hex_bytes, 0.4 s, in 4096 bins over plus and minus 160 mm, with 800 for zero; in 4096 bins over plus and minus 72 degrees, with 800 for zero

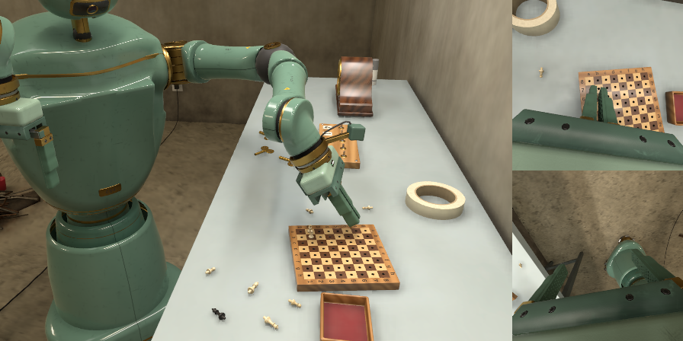R -373 316 601, 0 100 0, -97 0 22, 110. L 167 431 653, 55 82 -14, -28 2 -96, 5. Camera 1283, 0 46 89, 100 1 0

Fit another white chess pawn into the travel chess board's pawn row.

8008008008008008000005F2A0D6F16C1706A2EFFF
